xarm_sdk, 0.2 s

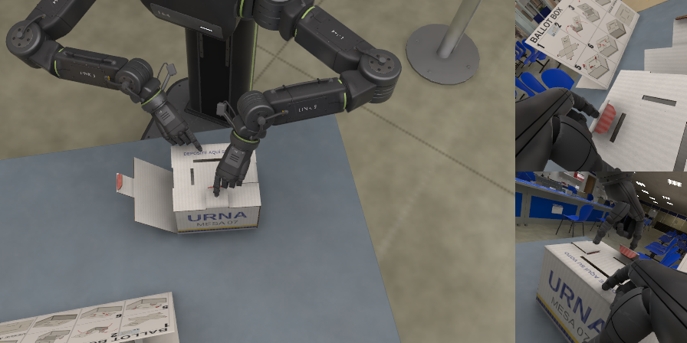R 388 126 142, -15 41 -90, 64 73 23, 52, tips 12 -5 104, 13 83 105, 5 37 63, -8 33 55, -18 33 50. L 476 253 179, -4 -5 -100, -100 9 3, 53, tips 12 5 105, 12 -85 105, 6 -37 62, -8 -34 55, -18 -33 50. Base. Camera 1065 474 1489, -43 -11 -90, -36 93 6
right.set_servo_cartesian([387.8, 126.3, 142.1, 165.9, -21.9, 144.0])
right.set_gripper_position(546)
right.move_thumb(12.5, -4.5, 104.2)
right.move_index(12.9, 83.0, 105.1)
right.move_middle(5.4, 36.7, 62.5)
right.move_ring(-8.0, 33.5, 55.2)
right.move_little(-18.2, 33.1, 49.6)
left.set_servo_cartesian([476.0, 252.5, 178.8, 178.1, -2.9, -95.0])
left.set_gripper_position(557)
left.move_thumb(12.4, 4.6, 104.7)
left.move_index(12.4, -84.7, 104.5)
left.move_middle(5.5, -36.8, 62.2)
left.move_ring(-8.1, -33.7, 55.4)
left.move_little(-17.6, -33.1, 49.7)
base.move(0.0, 0.0, 0.0)

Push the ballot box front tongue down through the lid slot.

right.set_servo_cartesian([387.5, 126.2, 137.7, 167.1, -22.0, 143.5])
right.set_gripper_position(389)
right.move_thumb(12.2, -4.2, 104.4)
right.move_index(11.7, 75.0, 106.3)
right.move_middle(4.7, 36.3, 62.4)
right.move_ring(-8.1, 33.4, 55.3)
right.move_little(-18.1, 33.1, 49.6)
left.set_servo_cartesian([472.2, 249.2, 174.0, 177.6, -3.2, -94.5])
left.set_gripper_position(535)
left.move_thumb(12.2, 4.2, 104.7)
left.move_index(13.1, -81.2, 105.8)
left.move_middle(5.5, -36.8, 62.3)
left.move_ring(-8.1, -33.7, 55.5)
left.move_little(-17.4, -33.1, 49.7)
base.move(0.0, -0.1, 0.0)
